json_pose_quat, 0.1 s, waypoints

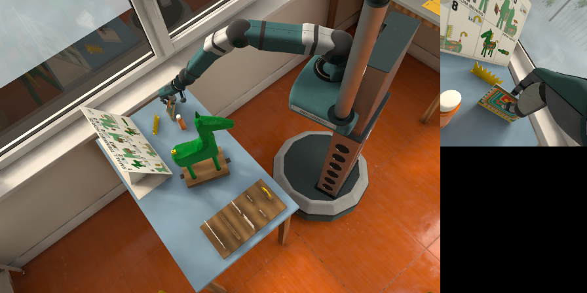R 702 341 808, 10 5 -99, 89 44 11, 4, tips 15 33 124, 16 61 126, 6 43 73. Base. Camera -213 851 2108, 38 -30 -88, -80 -58 -14
{"arm": {"position": [0.702, 0.341, 0.808], "rotation": [0.027, 0.527, 0.848, 0.049], "gripper": 0.004, "thumb": [0.015, 0.033, 0.124], "index": [0.016, 0.061, 0.126], "middle": [0.006, 0.043, 0.073]}, "base": [0.000, 0.000, 0.000]}

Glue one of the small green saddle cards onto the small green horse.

{"arm": {"rotation": [0.029, 0.526, 0.848, 0.048], "gripper": 0.003, "thumb": [0.015, 0.034, 0.124], "middle": [0.006, 0.043, 0.074]}}
